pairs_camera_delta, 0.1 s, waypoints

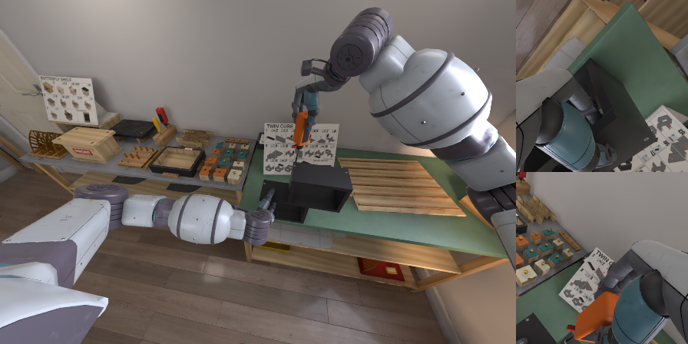R 143 -162 557, -3 71 71, -19 -70 69, 35, tips 11 29 151, 31 81 154, 7 88 154. L 63 107 772, 40 -64 65, 0 -71 -70, 10, tips 22 -37 155, 29 -66 154, 6 -67 153. Base. Camera 757, 0 -71 -71

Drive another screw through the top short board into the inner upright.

R: position x=+1 y=+10 z=+10 rotation rx=-0.5 ry=+0.7 rz=+0.5 grip=-14 thumb thumb_x=+15 thumb_y=+41 thumb_z=-13 index index_x=-1 index_y=-25 index_z=-9 middle middle_x=-1 middle_y=-16 middle_z=-5 | L: position x=+0 y=+0 z=+1 rotation rx=+0.4 ry=+0.0 rz=+0.0 grip=-10 thumb thumb_x=+1 thumb_y=-18 thumb_z=-5 index index_x=+0 index_y=+11 index_z=-5 middle middle_x=+0 middle_y=+6 middle_z=-3 | base forward=+0 left=+0 turn_left=+0.0
